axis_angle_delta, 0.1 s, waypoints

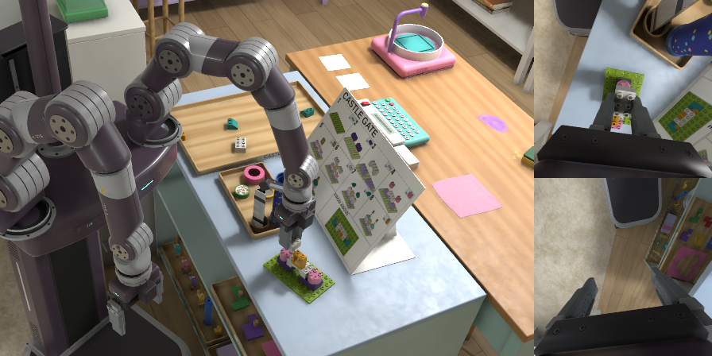R 324 -134 148, 0 0 -100, 0 100 0, 94. L 420 282 99, -1 0 -100, 13 99 0, 31. Base. Camera 985 -687 1325, -41 61 -68, 79 61 7

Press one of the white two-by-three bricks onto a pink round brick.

right position: 0.0 0.0 0.0
left position: 0.0 0.0 -2.0; rotation: 0.23 -0.97 0.06 0.4; gripper: 0.0
base: 0.0 0.0 0.0
